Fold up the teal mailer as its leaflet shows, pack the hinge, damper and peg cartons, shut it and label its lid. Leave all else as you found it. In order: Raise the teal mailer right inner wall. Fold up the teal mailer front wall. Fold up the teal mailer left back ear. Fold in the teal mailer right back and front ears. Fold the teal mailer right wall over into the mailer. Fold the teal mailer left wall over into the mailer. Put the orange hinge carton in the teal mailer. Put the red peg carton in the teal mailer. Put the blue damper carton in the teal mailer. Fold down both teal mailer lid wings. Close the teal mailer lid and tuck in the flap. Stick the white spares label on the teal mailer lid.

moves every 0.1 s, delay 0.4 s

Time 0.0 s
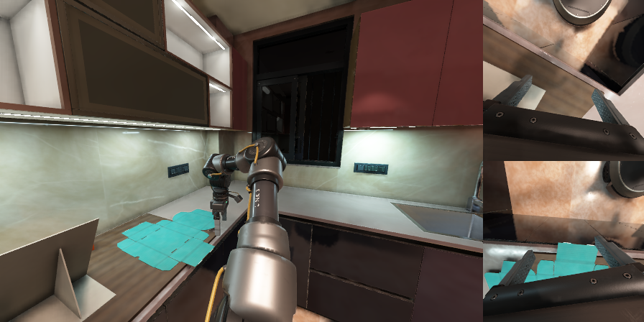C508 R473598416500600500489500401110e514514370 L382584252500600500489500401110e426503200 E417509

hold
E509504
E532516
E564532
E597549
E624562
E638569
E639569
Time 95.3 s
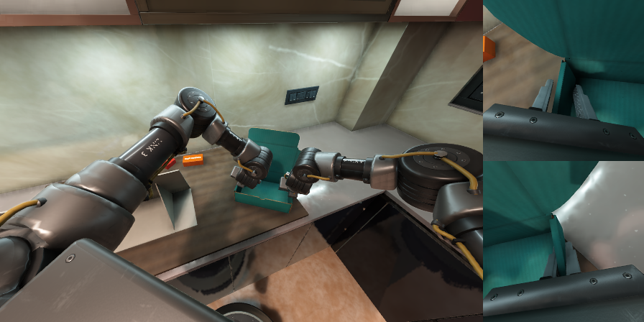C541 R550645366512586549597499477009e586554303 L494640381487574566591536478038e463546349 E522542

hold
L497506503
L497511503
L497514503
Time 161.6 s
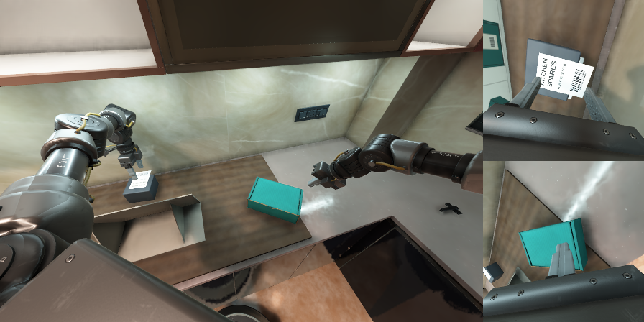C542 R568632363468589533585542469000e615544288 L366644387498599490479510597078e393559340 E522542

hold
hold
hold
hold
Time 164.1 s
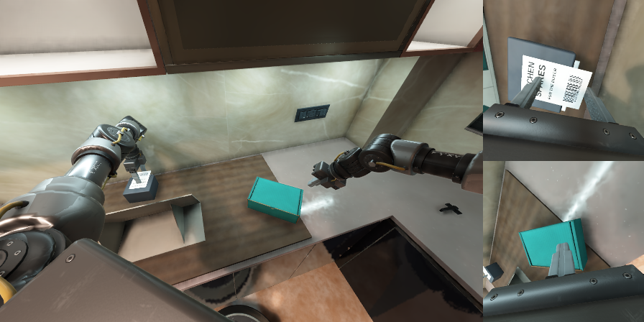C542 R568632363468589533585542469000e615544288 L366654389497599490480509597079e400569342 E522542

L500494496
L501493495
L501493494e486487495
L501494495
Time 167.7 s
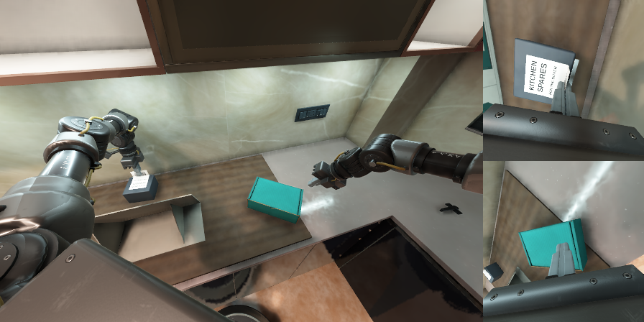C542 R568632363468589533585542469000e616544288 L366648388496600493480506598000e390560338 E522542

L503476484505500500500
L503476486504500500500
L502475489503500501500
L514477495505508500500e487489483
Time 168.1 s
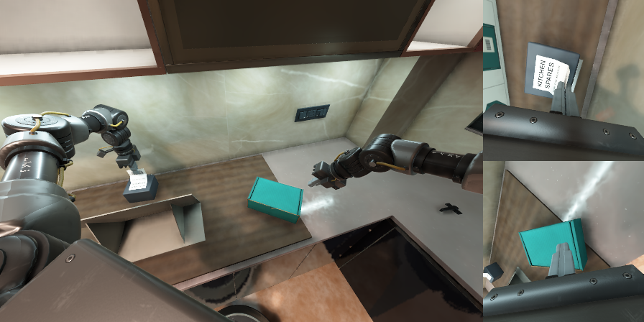C542 R568632363468589533585542469000e616544288 L367640384494600500480499598000e377554329 E522542

L536481501509521498500e486491482
L555489504514533497500
L564498505517539499500
L568503506519541501500
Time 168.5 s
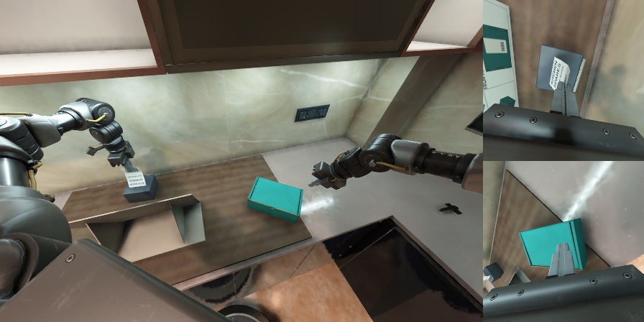C542 R568632363468589533585542469000e616544288 L368630379493600506481493598000e366550318 E522542

L569506506520541504500
L570506507521540506500
L571505507522539509500
L573504507523539511500
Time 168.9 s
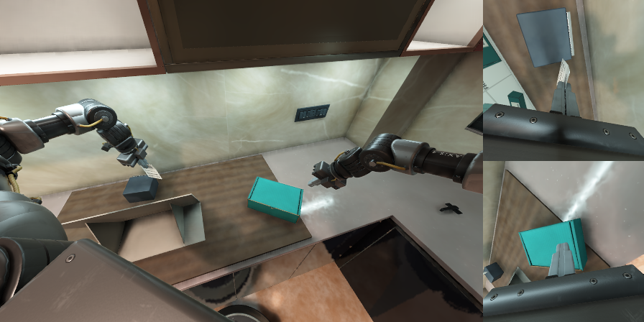C542 R568632363468589533585542469000e615544289 L390627381502596527526473593000e361549310 E522542

L574504507523538514500
L572503507523536515500
L572502508523534517500e532506533
L571501508523532518500e537506535
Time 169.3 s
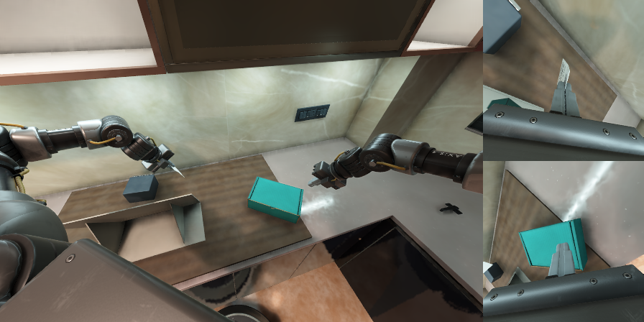C542 R568632363468589533585542469000e616544288 L422629385515584553578457546000e364551314 E522542

L571500508523531520500e543508535
L571500507522530521500e546510534
L572498506521529522500e551507533
L572497503520528524500
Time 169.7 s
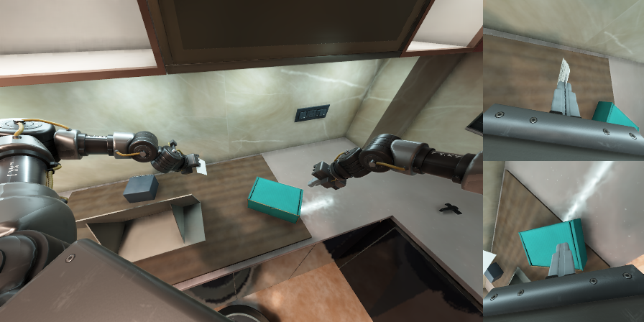C542 R568632363468589533585542469000e616545288 L448630388524571566595470498000e372554324 E522542

L571497499519527525500
L571496493518527527500
L569497486517526528500e573488521
L566497477515524530500e582483516
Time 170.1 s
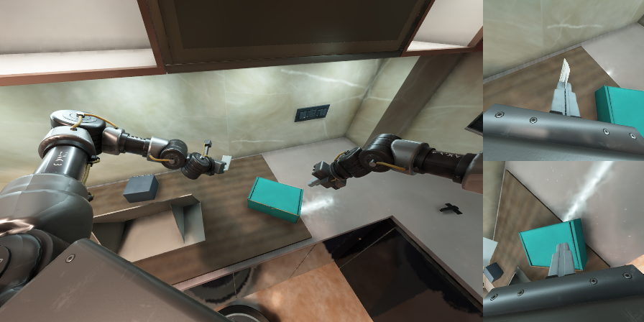C542 R568632363468589533585542469000e616544288 L477629391534559573589506454000e390556338 E522542

L561498469512523530500e587482508
L557499462509522530500
L549501457507520530500
L543499457505517527500
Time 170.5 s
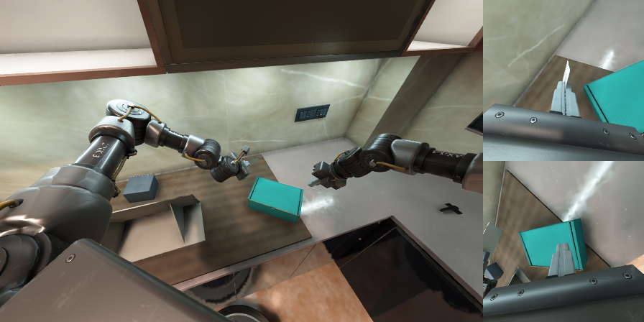C542 R568632363468589533585542469000e616545288 L508628387538557573550554432000e426553351 E522542

L535501460503515524500
L526502467501512519500e554487481
L519504475501509514500e543488482
L511504485500505508500
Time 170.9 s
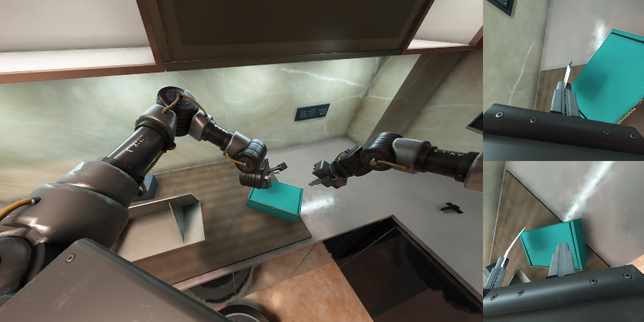C542 R568631363468589533585542469000e615544288 L530627371534564568501572431000e461545349 E522542

L505503493500502504500
hold
hold
hold
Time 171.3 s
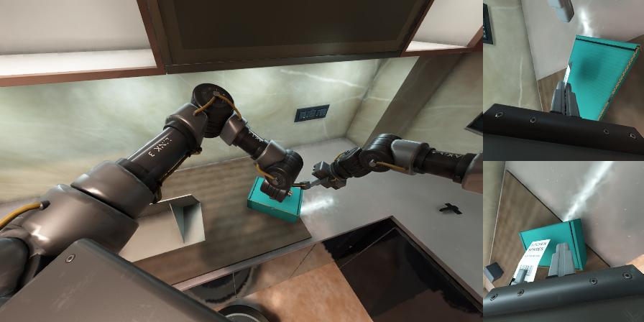C542 R568632363468589533585542469000e615544288 L538629361529570565478571434000e476542344 E522542

hold
hold
R490505507499503503500 L500509502503500498500
R480510514498506507500 L501517503505500497500
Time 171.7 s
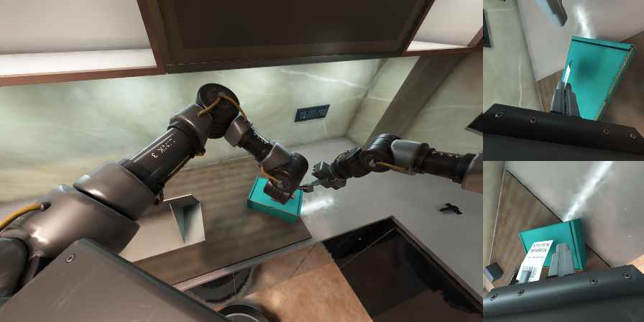C542 R568632363468589533585542469000e616544288 L539629360528571565476571434000e480542342 E522542

R472515520497508509500 L501523504505500497500
R470516522497509510500 L500523504505500498500
R469517520497508510500 L499522500
R470518517497507509500 L499521496
R472518513498505507500 L498521493
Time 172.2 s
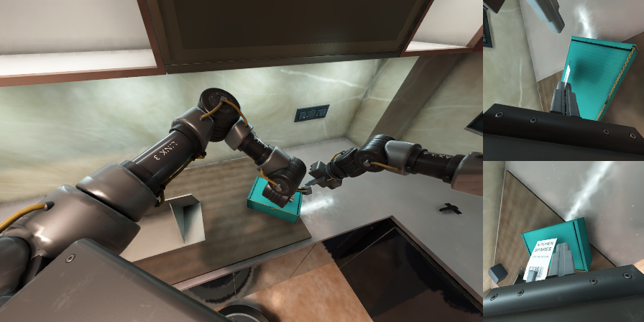C542 R563635367464587533581547464000e611550292 L540634361530567568478574437000e481548342 E522542

R475519510499504504500 L497521491
R481518506499502502500 L497520492
R486516502 L497519493e499519500
R493514501 L498512496
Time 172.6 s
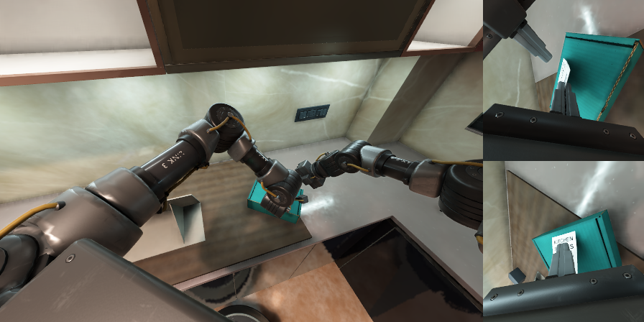C542 R552641373457584533571554454000e603558296 L540642361531564570479577439000e483554341 E522542

R497514500
R500512500
R501510499 L500500499
R500506499
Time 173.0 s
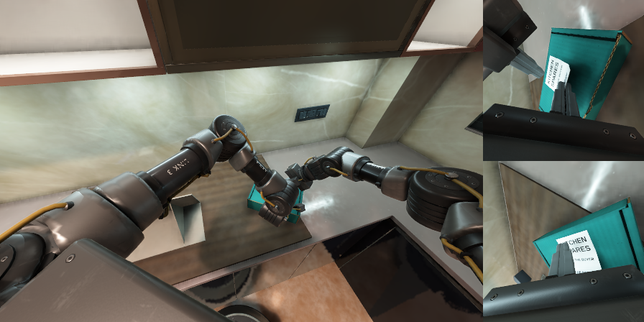C542 R543648376455583532567556450000e595565299 L539650358531564570479577439000e483561341 E522542

hold
hold
L500500499500500500514
hold
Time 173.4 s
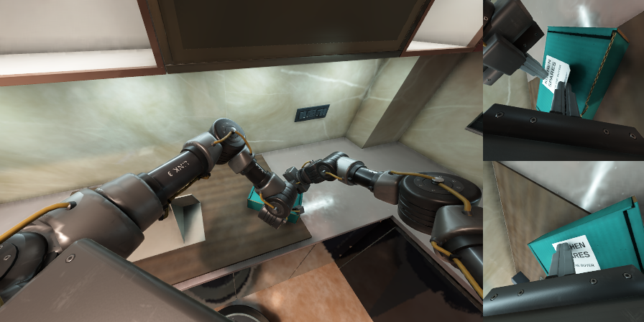C542 R543653376455583533567556451000e594569299 L538651358531564570479577440000e483563341 E522542

hold
hold
L498499495
L495498489
L493497486
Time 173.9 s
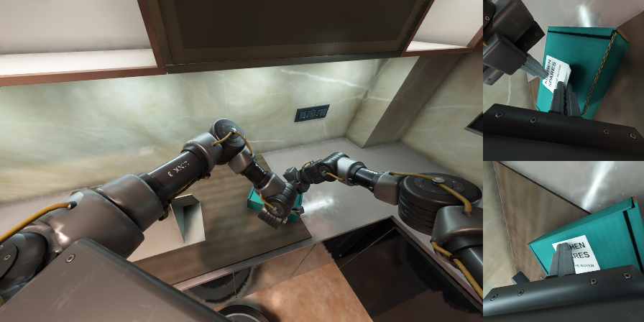C542 R543653376455583533567556451000e594569299 L538651358531564571479577440010e483563341 E522542

L493497485
L487498493499504501500
L475500507499510502500
L465500519499514503500e432481531
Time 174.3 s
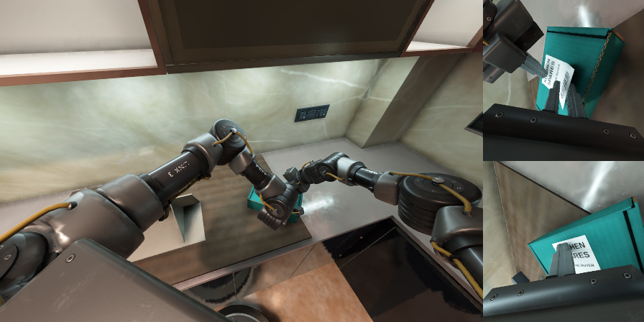C542 R543653377455583533567556451000e594569299 L537651355531564570479577440014e484564341 E522542

R500505500 L463500521499515503500e421481528
L466499520499514502500e422483523
L470498518500514501500e427488514
R501504499 L482503512500510500500e446503507
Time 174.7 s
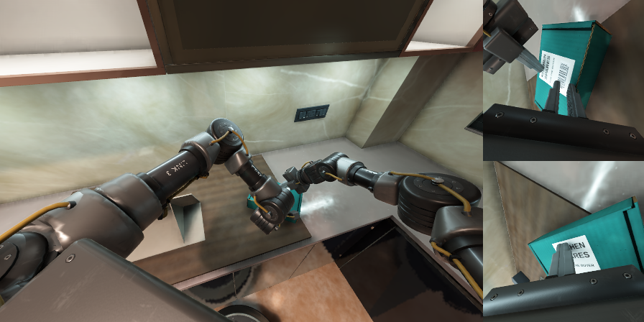C542 R542653377454582534566557451000e593569299 L531650353534565568474576441014e478562344 E522542

R500502499 L493510507e467517502
R498502494 L500510503e486516500
R496503488e508497497
R493504480e513496495
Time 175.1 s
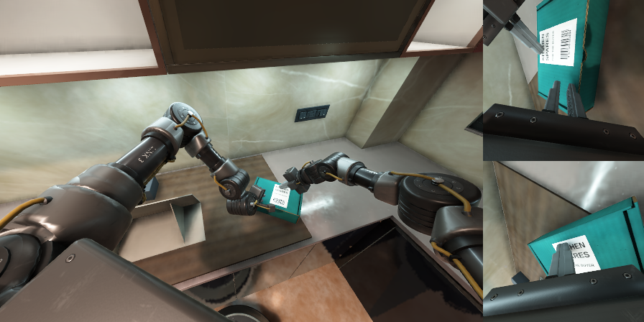C542 R543653377455583533567556451000e594569299 L516650360545567559459574447014e444557352 E522542

R491504475 L501504501
R489504472
R489504471
R489504471
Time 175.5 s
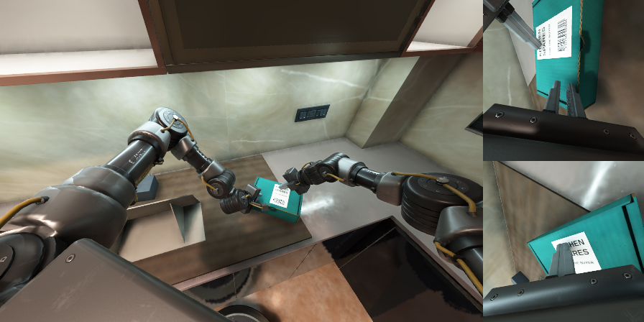C542 R542653374455583534567556451000e597567298 L516652361547567558458575448013e440560352 E522542

R489504471
R489504473
R490504476
R493504484
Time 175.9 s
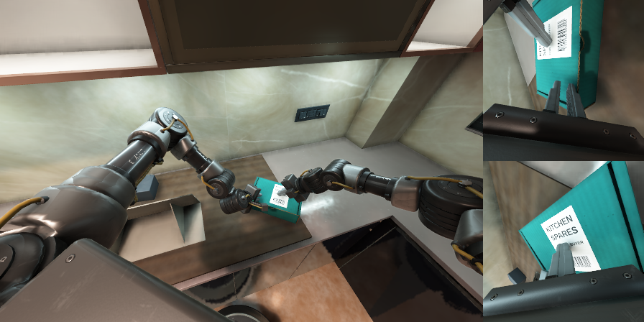C542 R538653363456583534567556451000e604567295 L516652361547566558458575448013e440560352 E522542

R497503492
hold
hold
hold
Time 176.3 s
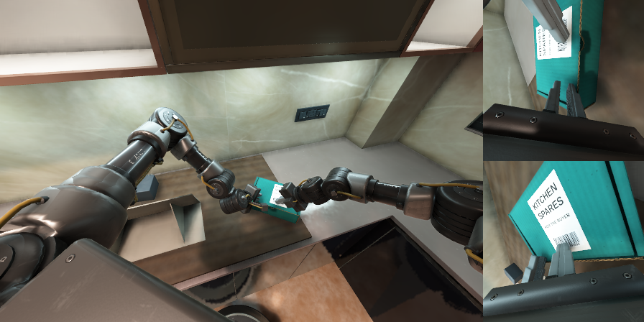C542 R535653354456583535567556451000e607568293 L515652361547566558458575448013e440560352 E522542

R507486497499500500540 L500492501500500500531e489501501
R515471495499500500540 L498479500e478501500
R527463495500500500540 L493470500e472496501
R536466491500500500539 L488469498e478487500
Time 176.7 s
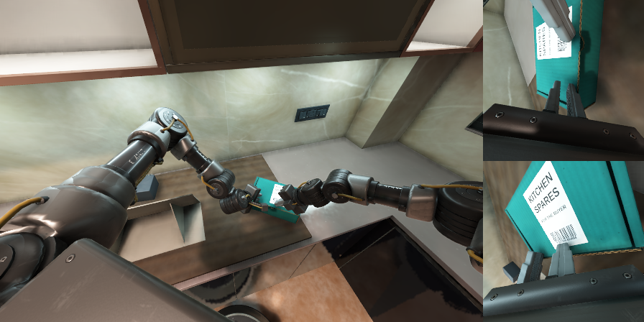C542 R534653353455583534567556451000e608568293 L516652361547566558458575448013e440560352 E522542

R543470490 L485471498
R544474491e530477476 L485474498
R540479492e523479478 L485479499
R535481493 L485482499
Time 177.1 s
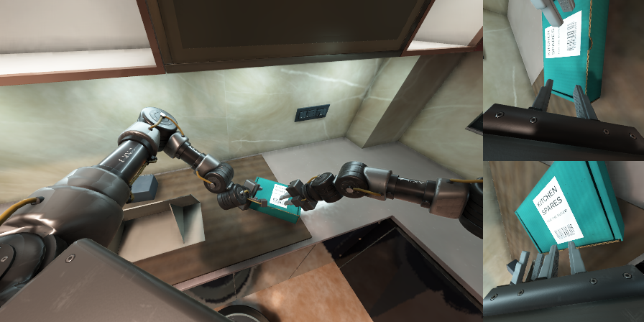C542 R542643350455583533567556451026e614561289 L514643360547567558458575448044e433560351 E522542

R527484494 L486486499
R520488495 L489489499
R512493498 L494494499
hold
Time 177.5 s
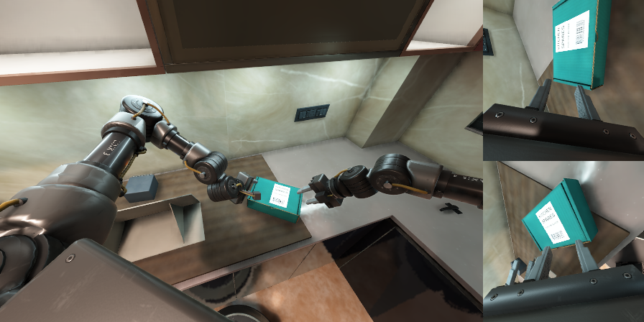C542 R559632347455583533567556450044e625551280 L507633360547566558458575448044e425552351 E522542

hold
hold
hold
hold
